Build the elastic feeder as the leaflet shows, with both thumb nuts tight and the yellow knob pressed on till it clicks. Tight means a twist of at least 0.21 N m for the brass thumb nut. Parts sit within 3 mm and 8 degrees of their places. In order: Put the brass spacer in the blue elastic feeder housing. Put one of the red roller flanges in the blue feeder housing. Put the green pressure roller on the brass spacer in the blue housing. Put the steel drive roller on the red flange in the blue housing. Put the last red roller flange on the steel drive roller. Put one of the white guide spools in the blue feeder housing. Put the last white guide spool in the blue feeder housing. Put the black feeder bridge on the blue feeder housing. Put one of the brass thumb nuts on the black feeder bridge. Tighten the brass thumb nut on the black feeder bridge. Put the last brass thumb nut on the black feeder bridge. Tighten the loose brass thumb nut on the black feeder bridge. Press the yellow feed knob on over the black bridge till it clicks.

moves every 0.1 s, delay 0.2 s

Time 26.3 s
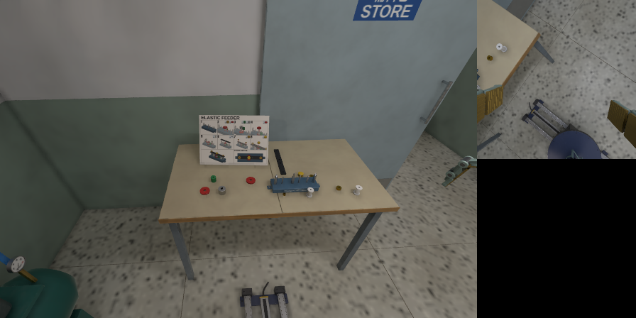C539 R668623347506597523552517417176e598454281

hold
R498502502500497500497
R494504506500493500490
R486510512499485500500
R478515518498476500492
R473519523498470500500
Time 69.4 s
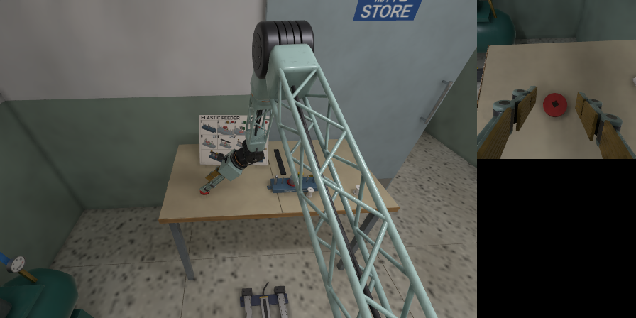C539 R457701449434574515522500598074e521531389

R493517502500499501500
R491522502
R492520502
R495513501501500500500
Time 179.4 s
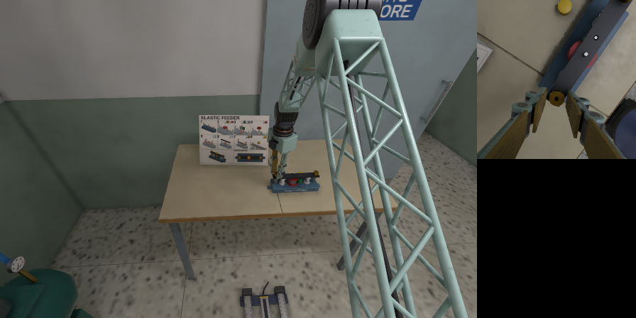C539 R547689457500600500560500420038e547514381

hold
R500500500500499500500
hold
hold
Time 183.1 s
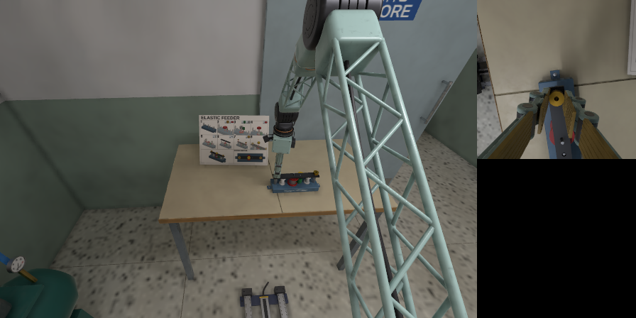C539 R547689457501600500528500596026e547514381

R498500501500542501500
R498500501501542501500
R498500501501543500500
R499500501500540500500
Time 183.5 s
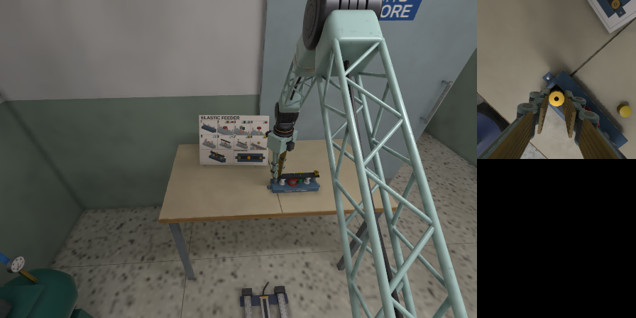C539 R547689457500600500579500562026e547514381

R499500501500525500500
hold
hold
hold
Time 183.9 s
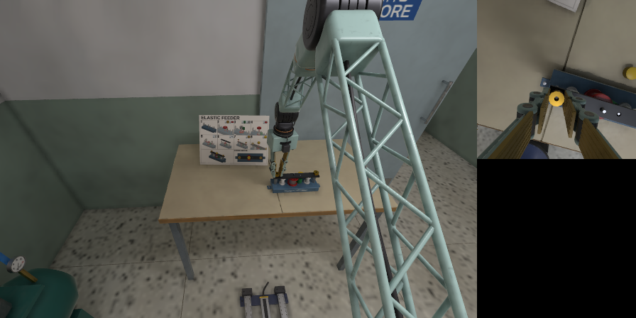C539 R547689457500600499598500520026e547514381

R500500500500500500500
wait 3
R500500500500500500515
R500500500500500500511
hold
hold
R500500500500494500500
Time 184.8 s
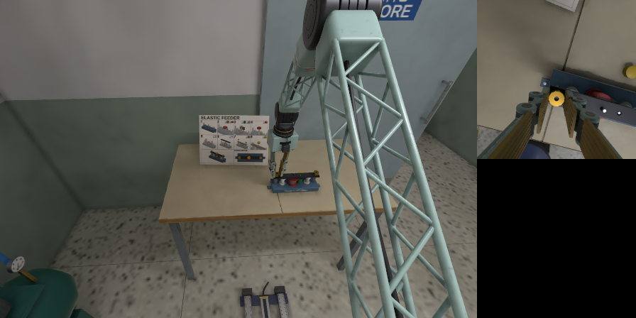C539 R547689457500600499598500519034e547514381

R500500501501481500500
R499500501501469501500
R499500500500464501500
R500500500500461500500
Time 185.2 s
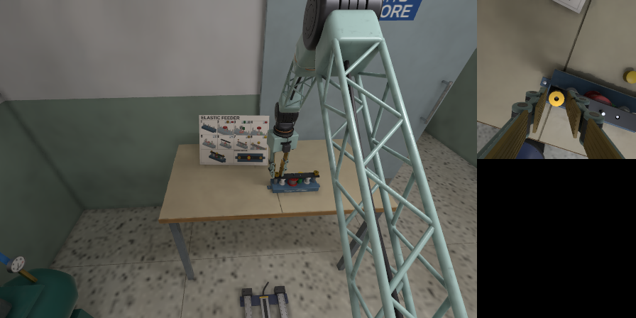C539 R547689457500600500593500537037e547514381

R500500500500459500500
R500500500500458500500
R500500500500458500500
R500500500500458500500
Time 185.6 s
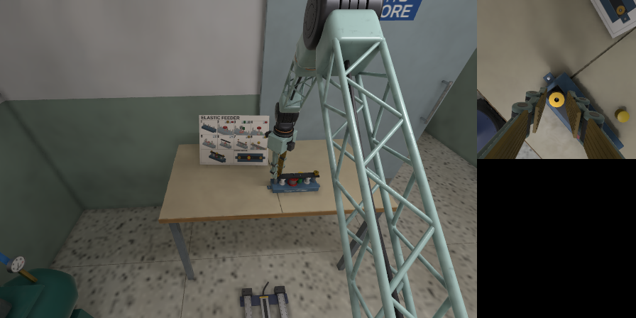C539 R547689457500600500563500577037e547514381

R500500500500458500500
R500500500500458500500
R500500500500457500500
R500500500500458500500
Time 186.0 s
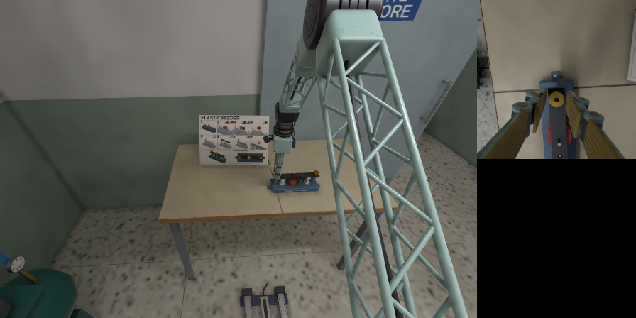C539 R547689457500600500506500600037e547514381

R500500500500458500500
R500500500500458500500
R500500500500458500500
R500500500500458500500
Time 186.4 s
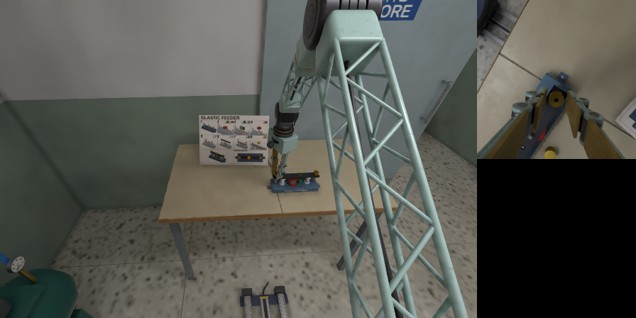C539 R547689457500600500446500584037e547514381

R500500500500458500500
R500500500500458500500
R500500500500458500500
R500500500500458500500
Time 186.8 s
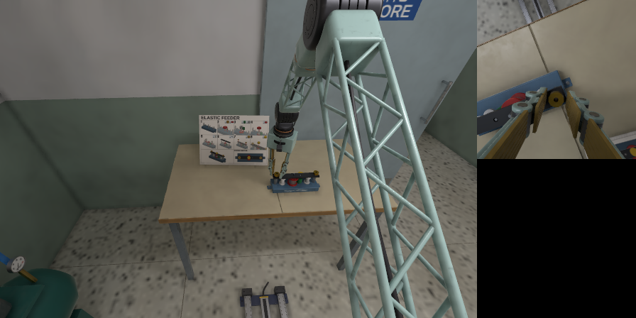C539 R547689457500600500407500537037e547514381

R500500500500458500500
R500500500500458500500
R500500500500458500500
R500500500500458500500
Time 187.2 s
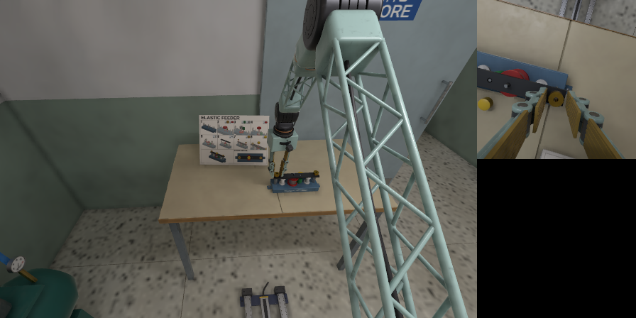C539 R547689457500600500403500476037e547514381

R500500500500458500500
R500500500500458500500
R500500500500458500500
R500500501500458500500
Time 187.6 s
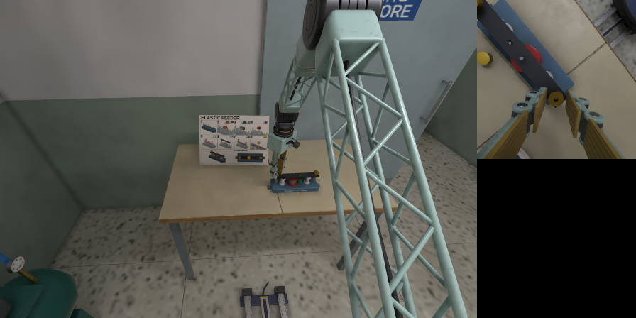C539 R547689457500600500435500424037e547514381

R500500501500458500500
R500500500500458500500
R500500499500458500500
R500500500500458500500
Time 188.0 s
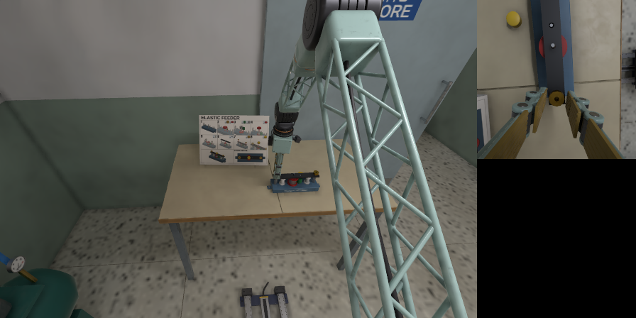C539 R547689457500600500492500400037e547514381

R500500500500458501500
R500500500500458501500
R501500500500459500463
R500500500501472500500
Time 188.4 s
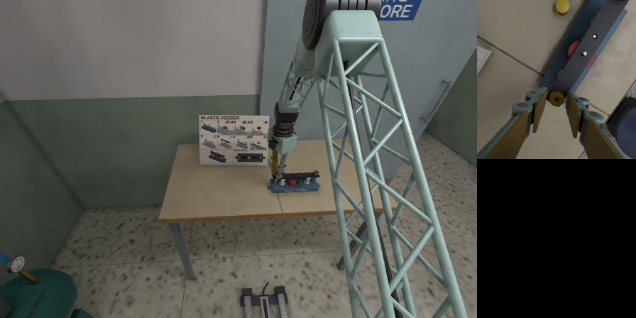C539 R547689457500600500552500415037e547514381

hold
R500500501500499500500
hold
hold
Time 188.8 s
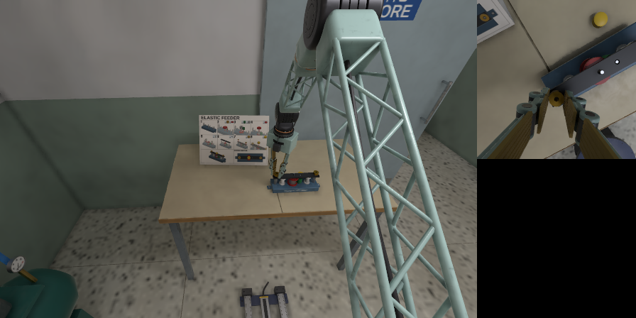C539 R547689457500600501582501442027e547514381

R500500500500517500500
R500500500500535500500
R500500500500542500500
R500500500500542500500
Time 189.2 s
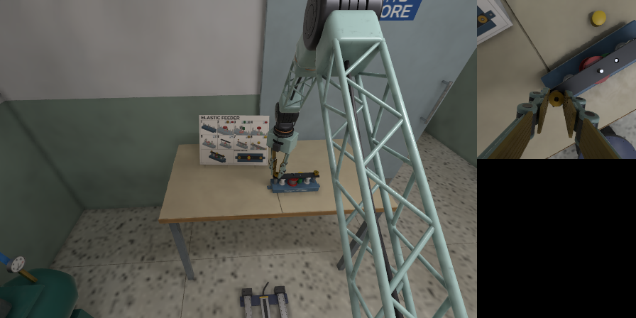C539 R547689457500600500571500430027e547514381

R500500500500542500500
R500500500500542500500
R500500500500542500500
R500500500500542500500
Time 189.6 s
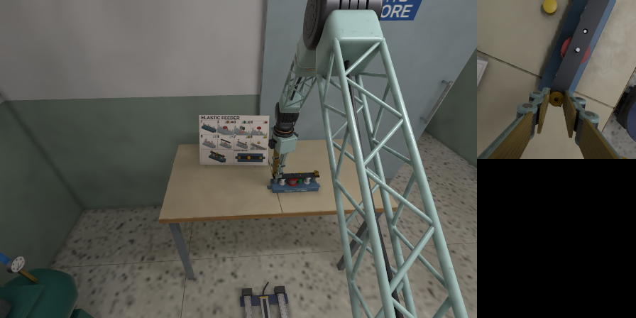C539 R547689457500600500524500403027e547514381

R500500500500542500500
R500500500500542500500
R500500500500542500500
R500500500500542500500
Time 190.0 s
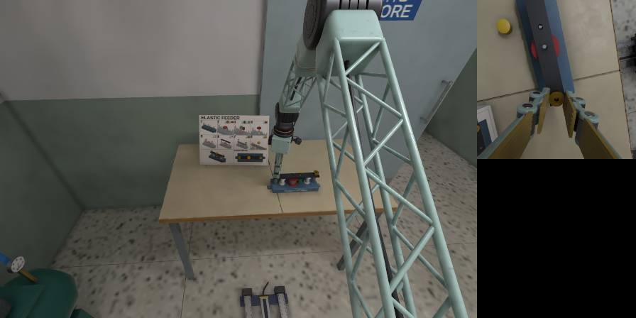C539 R547689457500600500463500407027e547514381

R500500500500542500500
R500500500500542500500
R500500500500542500500
R500500500500543500500
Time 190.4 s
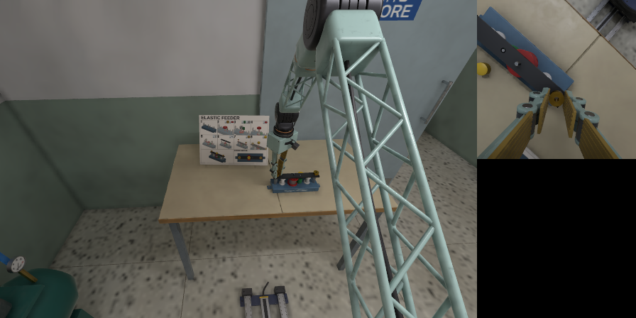C539 R547689457500600500416500446027e547514381

R500500500500542500500
R499500499500542500500
R499500499500542500500
R499500499500542500500
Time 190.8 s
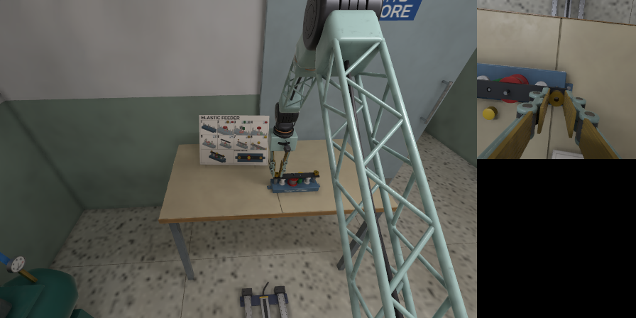C539 R547689457500600500400500506027e547514381

R500500500500542501500
R499500500500542501500
R499500500500542500500
R499500500500542501500
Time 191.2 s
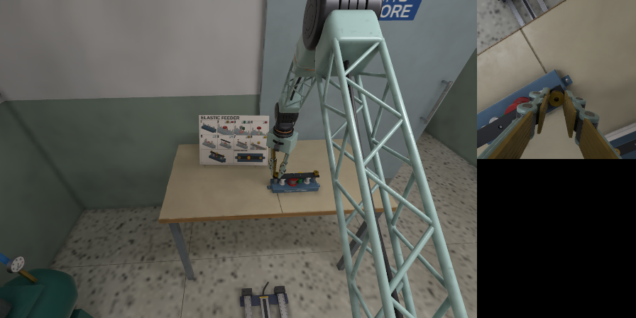C539 R547689457500600500422500563027e547514381

R499500500500542501500
R499500500500542501500
R499500500500543500500
R499500500500543500500
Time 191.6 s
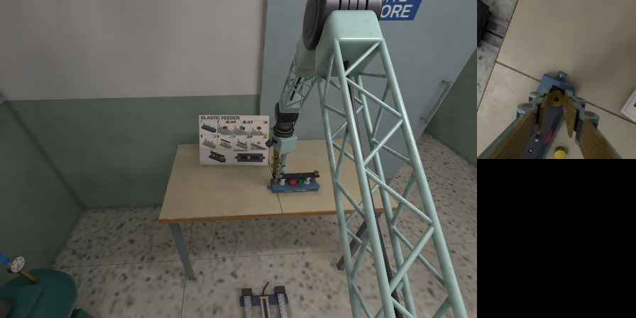C539 R547689457500600500474500596027e547514381

R499500500500542500500
R499500500500542501500
R499500500500542501500
R499500500500542500500
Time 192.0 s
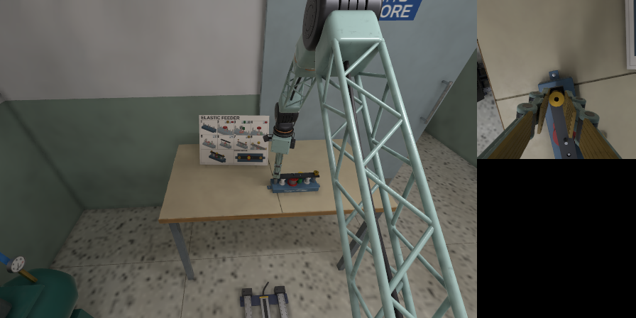C539 R547689457500600500536500593027e547514381

R499500500500542500500
R499500500500542500500
R499500500501539500500
R499500500501525500500
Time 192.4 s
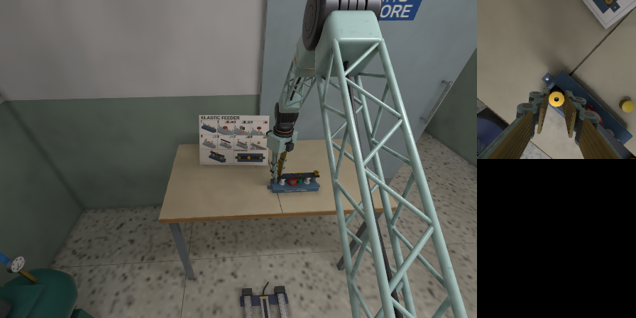C539 R547689457500600500583500555027e547514381

hold
R499500501500501500500
hold
R500500500
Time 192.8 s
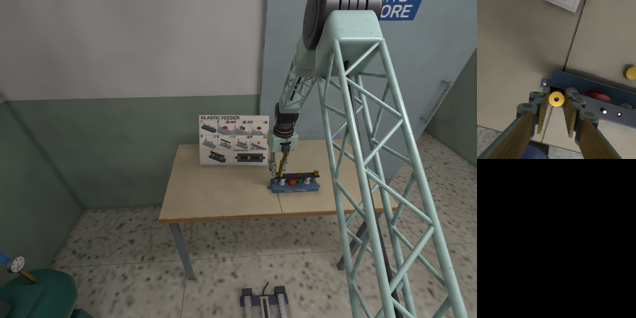C539 R547689457500600500598500520027e547514381

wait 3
R500500500500500500515
R500500500500500500511
hold
hold
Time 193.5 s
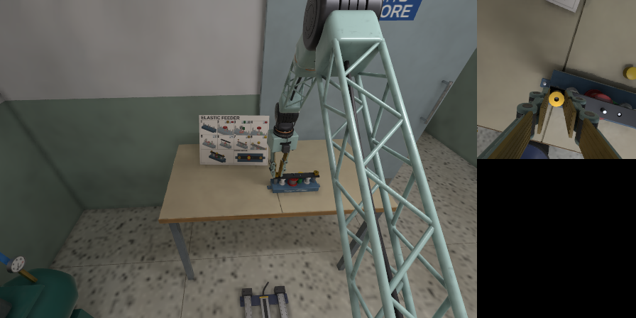C539 R547689457500600500598500520027e547514381

R500500500500499500500
R500500500500487500500
R499500500500473500500
R499500501500464500500
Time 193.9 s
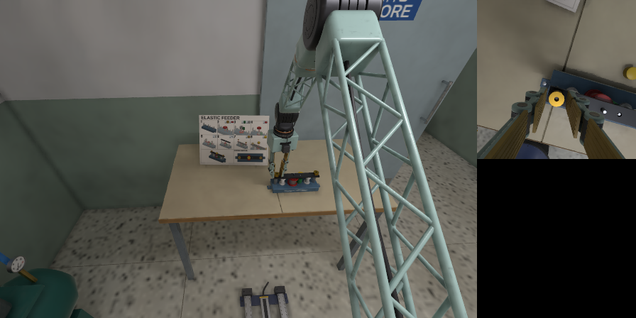C539 R547689457500600500598500521038e547514381

R499500501500461500500
R500500500500459500500
R500500500500458500500
R500500500500458500500
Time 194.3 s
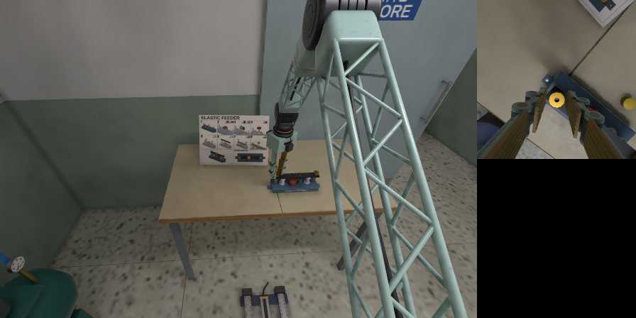C539 R547689457500600500577500563038e547514381

R500500500500458500500
R500500500500458500500
R501500500500458500500
R500500500500458500500
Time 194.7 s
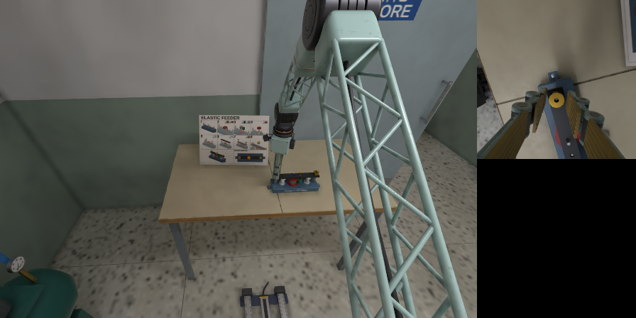C539 R547690457500600500526500597038e547514381

R500500500500459500500
R500500500500459500500
R500500500500458500500
R500500500500458500500
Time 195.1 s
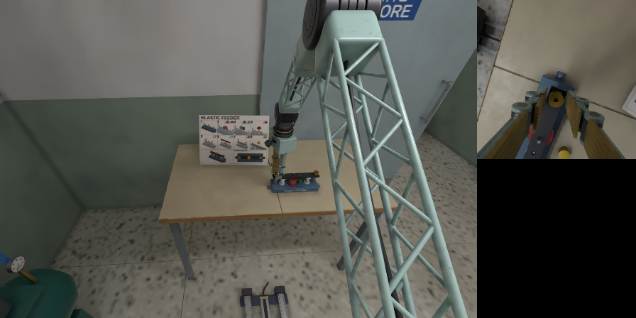C539 R547689457500600500465500594038e547514381

R500500500500458500500
R500500500500458500500
R500500500500459500500
R500500500500459500500
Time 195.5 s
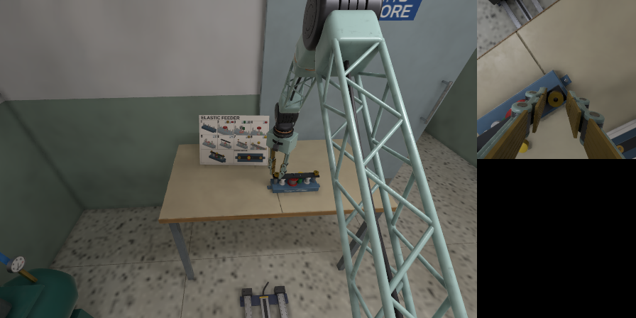C539 R547689457500600500417500556038e547514381

R500500500500458500500
R500500500500458500500
R500500500500458500500
R500500500500458500500
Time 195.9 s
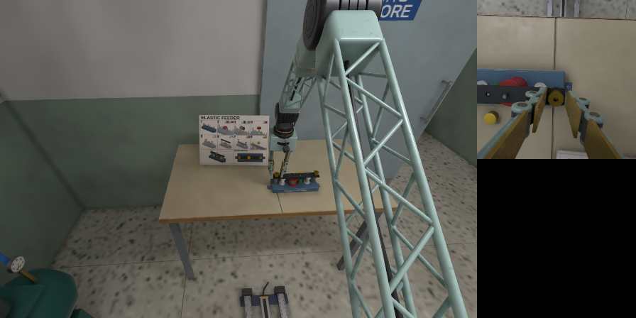C539 R547689457500600500401500489038e547514381

R500500500500458500500
R500500500500458500500
R500500500500459500500
R500500500500459500500
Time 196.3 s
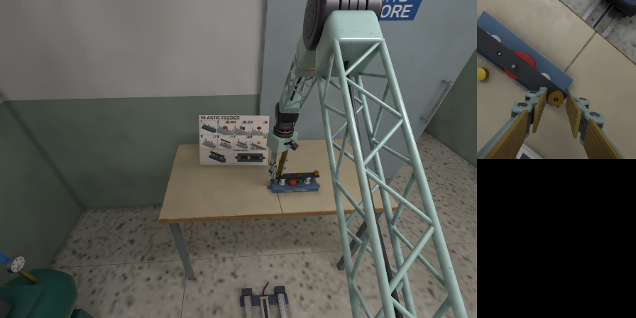C539 R547689457499600500425500433038e547514382

R500500500500458500500
R500500500501458500500
R500500500501458500500
R500499500500458500500
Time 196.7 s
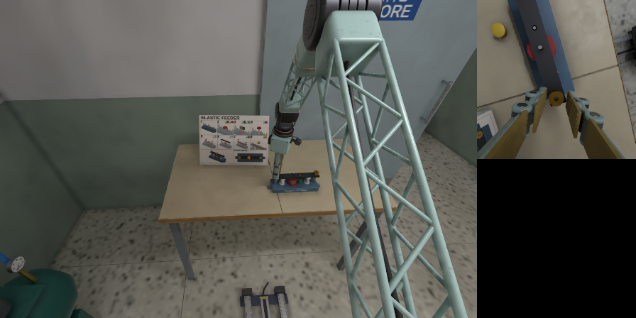C539 R547689457500600500470500405038e547514382

R500500500500458500500
R500500500500458500500
R501500500500459500500
R500500500500458500500
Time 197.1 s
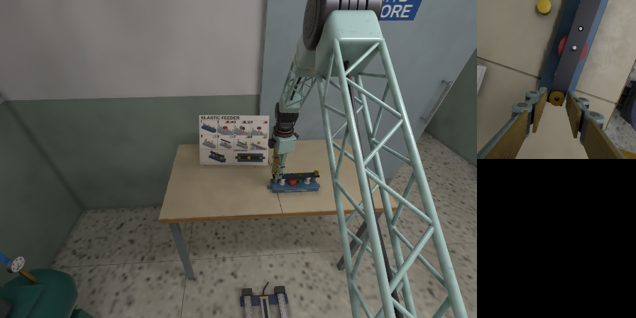C539 R547689457500600500532500405038e547514381

R500500500500467500462
R500500500500484500500
hold
hold
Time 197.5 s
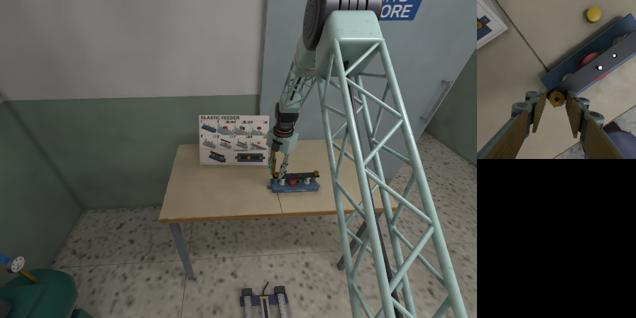C539 R547689457500600500580500440038e547514382

hold
hold
hold
hold
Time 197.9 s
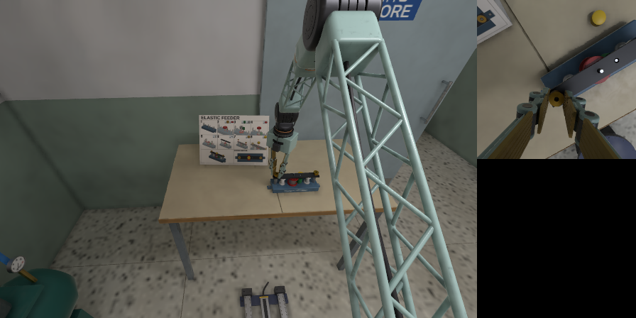C539 R547689457500600499580500440026e547515382

R499500500501517500500
R499500500501535500500
R500500500500542500500
R500500500500542501500
R500500500500542501500
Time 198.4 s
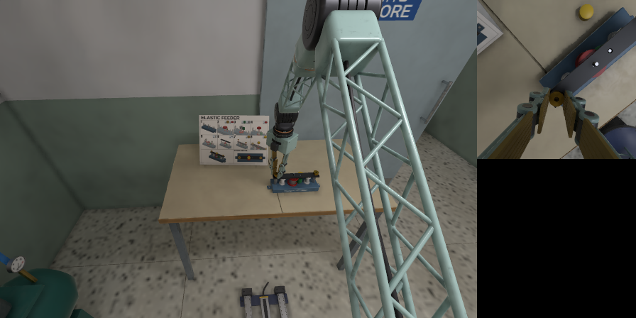C539 R547689457501600500563500423026e547514381

R500500500500543500500
R500500500500543500500
R499500500500542500500
R499500500500542500500
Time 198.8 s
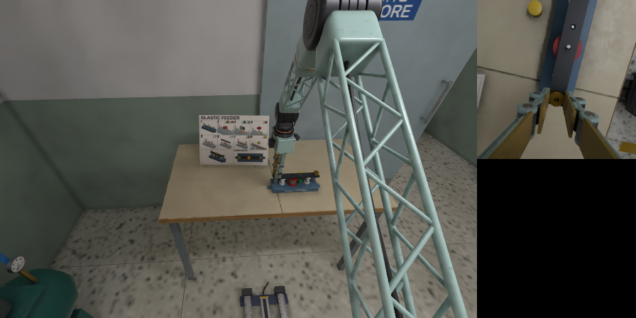C539 R547689457500600500506500400026e547514381

R500500500500542500500
R500500500500542500500
R500500500500541500500
R499500500500542500500
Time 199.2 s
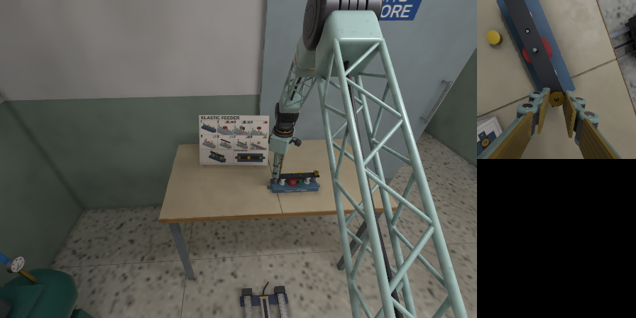C539 R547690457500600500446500416026e547514381

R499500500500542500500
R499500500500542500500
R499500500500542500500
R499500500500542500500
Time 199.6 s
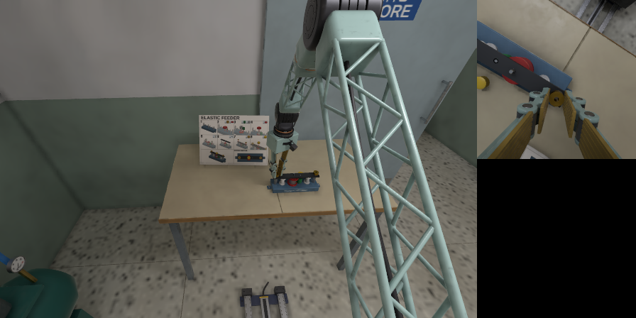C539 R547690457500600500407500463026e547514381

R499500500500542500500
R499500500500542500500
R499500500500542500500
R499500500500541500500
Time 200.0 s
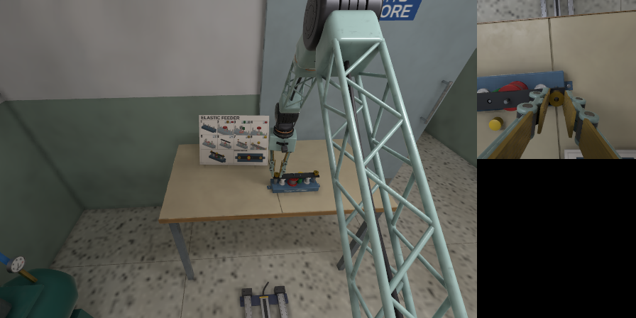C539 R547690457500600500403500524026e547514381

R499500500500542500500
R499500500500542500500
R499500500500542501500
R499500500500539501500
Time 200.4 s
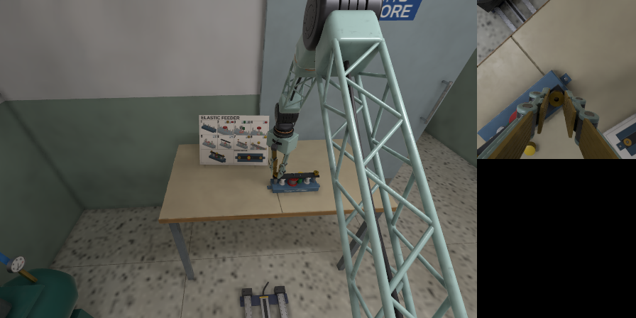C539 R547690457500600500435500576026e547514381

R499500500500525501500
hold
hold
hold
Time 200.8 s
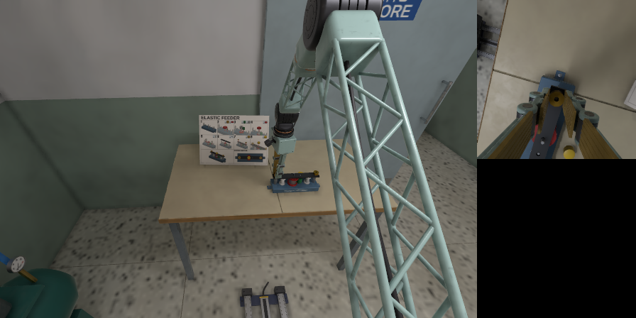C539 R547690457500600500481500598026e547514381

R499500500500507500500
R499500500500515500500
R499500500500518500500
R499500500500519501500
